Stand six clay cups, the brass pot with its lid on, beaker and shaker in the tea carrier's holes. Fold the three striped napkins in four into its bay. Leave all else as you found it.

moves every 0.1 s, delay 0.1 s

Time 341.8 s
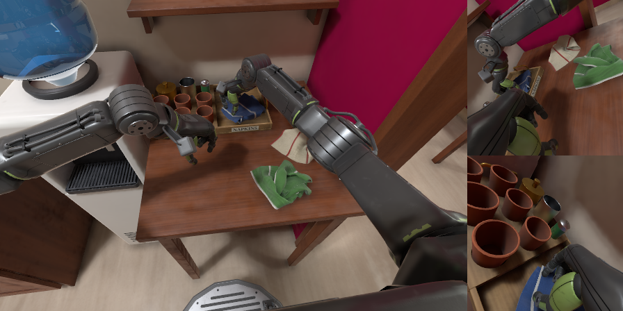C552 R496629403500600499439501579015t515526624i515568625m506544574r490540566l478540560e550580320 L481608338499600500432499426022t515479624i515427625m506457574r490460566l479461560e396572289 E492552

hold
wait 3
R500499498
hold
R500499498
hold
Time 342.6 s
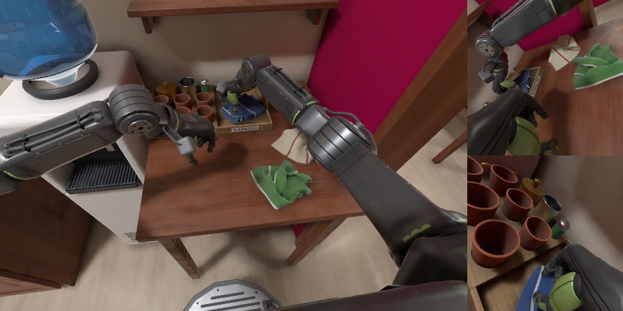C552 R496629403500600499439501580015t515526624i515568625m506544574r490540566l478540560e550580320 L481608338499600500432499426022t515479624i515427625m506457574r490460566l479461560e396572289 E492552

hold
R501499498
R501501498
R501502499
R500502499
R500502498
R501503498
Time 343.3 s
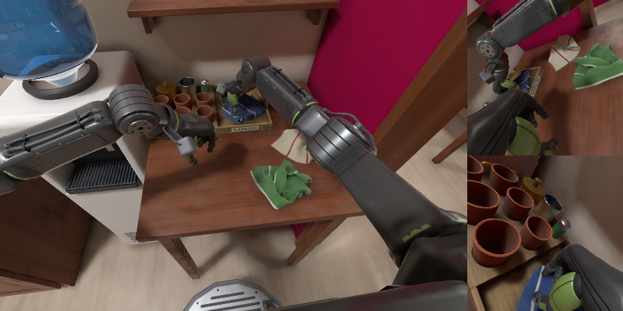C552 R496630403500600499439501579015t515525624i515568625m506544574r490540566l478540560e550581320 L481608338499600500432500426022t515479624i515427625m506457574r490460566l479461560e396572289 E492552

hold
Ri499501500
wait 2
Rt500504500i500496500
hold
Rt500504500i500496500
Rt500504500i500495500
Rt500504500
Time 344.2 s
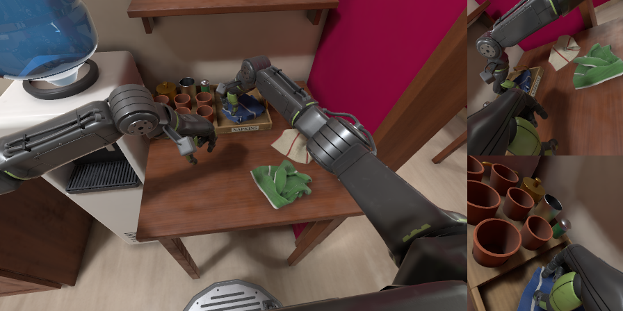C552 R496630403500600499439501579011t515528624i515565625m506544574r490540566l478540560e550581320 L481608338499600500432499426022t515479624i515427625m506457574r490460566l479461560e396572289 E492552

Rt501507498i501493498
Rt503524492i504477491m500500497r500500498l501500498
Rt505536483i507466482r500500497
Rt504531485m500500497r500500497l501500497
Rt504525488i505478488m500500497r500500497
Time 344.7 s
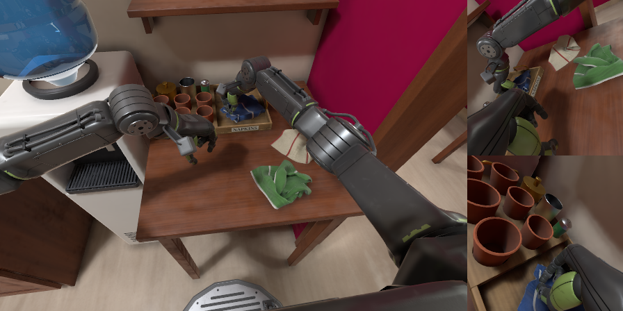C552 R496631403500600499439501579000t515539622i517552622m506544572r490540564l479540558e550581320 L481608338499600500432499426022t515479624i515427625m506457574r490460566l479461560e396572289 E492552

R501501499t504521491i504482491m500500497r500500497l501500498
Rt504516494i503487495m500500497r500500497l500500498
Rt503511497i501492498m500500497r500500497l500500498
Rt503507498i499496499m500500497l500500498
Rt502504500i496498500m500500497r500501497l500501498
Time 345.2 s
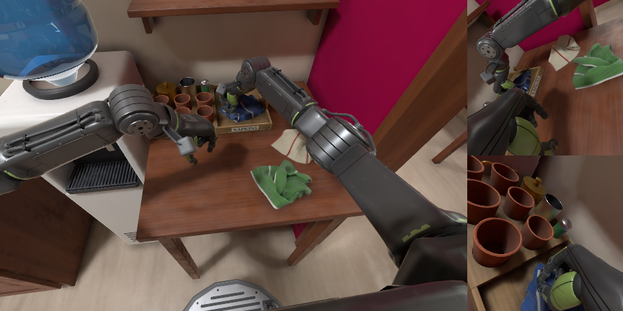C552 R496630403500600499439501579000t512540622i518551623m507544566r490540559l479540554e550581320 L481608338499600500432500426022t515479624i515427625m506457574r490460566l479461560e396572289 E492552

Rt504502500i499500500m500500497l500501498
Rt504500501i499501501m500501498
Rm500500501r499502500
Rt504500501i500501501m500500502r500501502l500500501
Rm500499504r500500503l500500502
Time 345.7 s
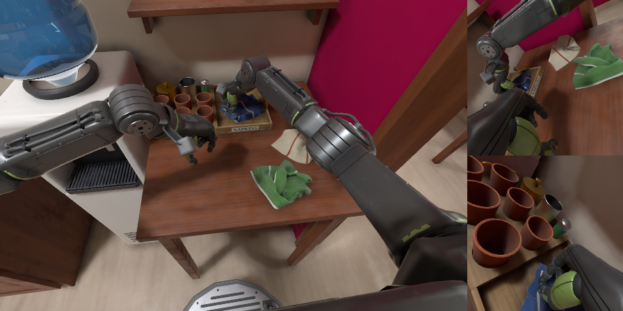C552 R496630403500600499439501579000t512539623i517552624m507544565r490542557l478541552e550581320 L481608338499600500432500426022t515479624i515427625m506457574r490460566l479461560e396572289 E492552

Rt503499501i500501501m500500504r500499503l501499503
Rm500500504r500499503l501499503
Rt503503499i500498499
Rt503509497i501493497
Rt504514495i502487495m500500497r500501498l500501498
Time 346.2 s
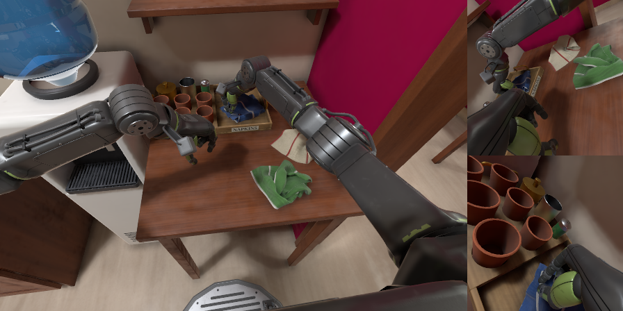C552 R496630403500600499439501579000t513540623i517553624m507544570r490541562l479540556e550581320 L481608338499600500432499426022t515479624i515427625m506457574r490460566l479461560e396572289 E492552

Rt504514495i502487495r500500497
Rm500500497r500500497
Rm500500497r500501497l500501498
Rm500500497l500501498
Rm500500497r500501498l500501498
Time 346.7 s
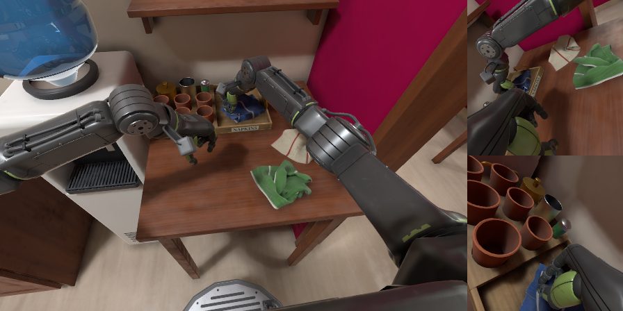C552 R496630403500600500439501579000t513540623i517552625m507544565r490542558l478541553e550581320 L481608338499600500432500426022t515479624i515427625m506457574r490460566l479461560e396572289 E492552

Rm500501498r499501498
R501499499l500500499
R501500498
R501499498
R502496497
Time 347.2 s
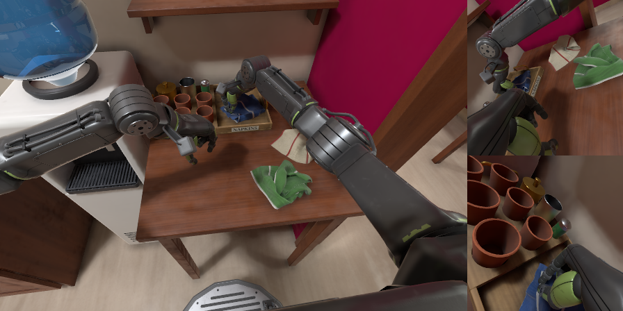C552 R496630403500600499439501579000t513540623i517552625m507545563r490543556l478542551e550581320 L481608338499600500432499426022t515479624i515427625m506457574r490460566l479461560e396572289 E492552

R502492497
R502488497501500500500
R502484496502499500500
R503483494503499501500
R504482493505499501500
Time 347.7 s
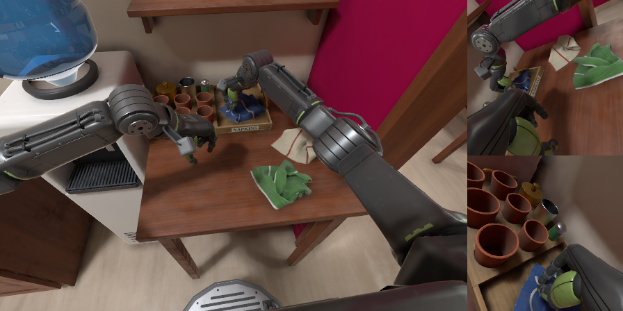C552 R497624401500600502439499579000t513540623i517552625m507545563r490543556l478542551e555581319 L481608338499600500432499426022t515479624i515427625m506457574r490460566l479461560e396572289 E492552

R505481492506499501500
R504482492505498500500
R504483493505498500500
R503486494504499501500
R502490496
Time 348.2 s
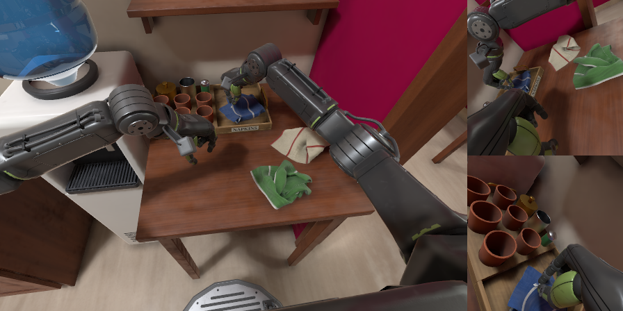C552 R499615398499599512437490577000t513540623i517552625m507545563r490543556l478542551e563584318 L481608338499600500432499426022t515479624i515427625m506457574r490460566l479461560e395572289 E492552

R501494497501500500500
hold
hold
hold
hold
R500495498501499500500
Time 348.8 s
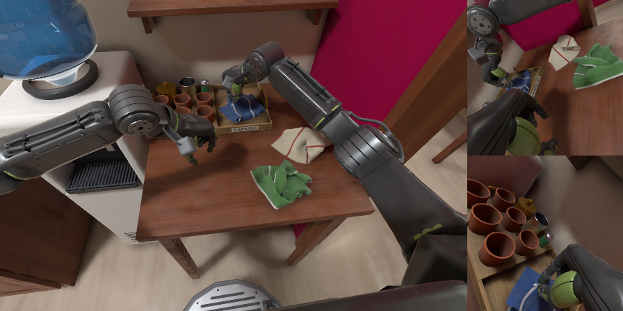C552 R499614398499599512437490577000t513540623i517552625m507545563r490543556l478542551e564584318 L481608338499600500432499426022t515479624i515427625m506457574r490460566l479461560e395572289 E492552

R500491498502499500500
R500485498503499500500
R500480497503499501500
R500474496504498501500
R499471495505498500500
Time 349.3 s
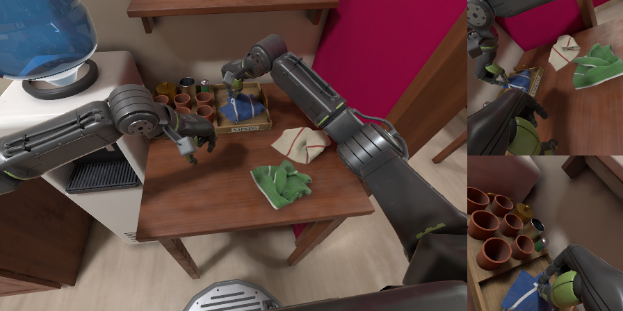C552 R499606397498598518435485575000t513540623i517552625m507545563r490543556l478542551e566582318 L481608338499600500432499426022t515479624i515427625m506457574r490460566l479461560e395572289 E492552

R500469495506498500500
R500470496505498500500
R500470496505498501500
R499470496505498501500
R499470495505498500500
